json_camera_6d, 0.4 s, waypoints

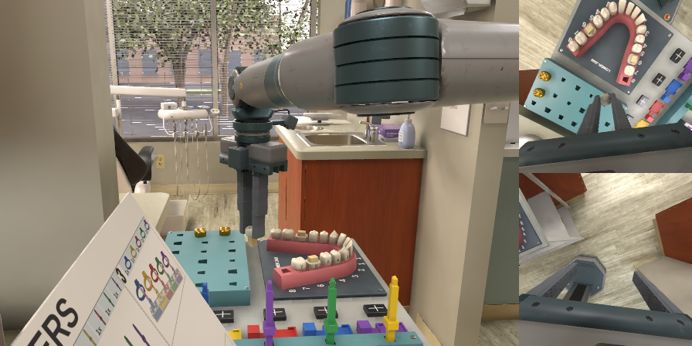R 345 -158 1239, 0 97 24, 44 -22 87, 128. L -14 104 816, -1 97 24, 70 18 -69, 23. Base. Camera 374, 0 -97 -24
{"right": {"position": [0.345, -0.158, 1.239], "rotation": [-0.900, -0.102, 0.424, 0.436, -0.217, 0.873], "gripper": 0.128}, "left": {"position": [-0.014, 0.104, 0.816], "rotation": [0.711, -0.166, 0.683, 0.703, 0.179, -0.688], "gripper": 0.023}, "base": [0.000, 0.000, 0.000]}

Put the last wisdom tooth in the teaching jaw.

{"right": {"position": [0.345, -0.158, 1.240], "rotation": [-0.900, -0.104, 0.424, 0.436, -0.217, 0.873], "gripper": 0.128}, "left": {"position": [0.045, 0.123, 0.796], "rotation": [0.908, -0.106, 0.406, 0.419, 0.221, -0.880], "gripper": 0.016}, "base": [0.000, 0.000, 0.000]}
